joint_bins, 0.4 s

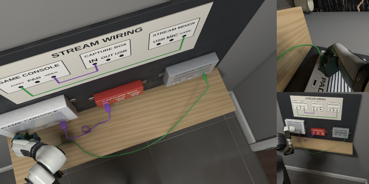R joints 33 5 74 23 -50 -84, 691 -255 971, 68 -38 -63, 49 87 0, 1, tips 20 35 106, 19 56 108, 7 46 63, -10 43 55, -22 42 50. Torso joints 434. Base. Camera 272 -418 2037, 19 -22 -96, -76 -65 0

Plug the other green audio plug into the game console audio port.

125 127 133 125 126 130 13 128 108 139 125 147 139 128 128 128 128 128 128 128 128 128 128 128 128 128
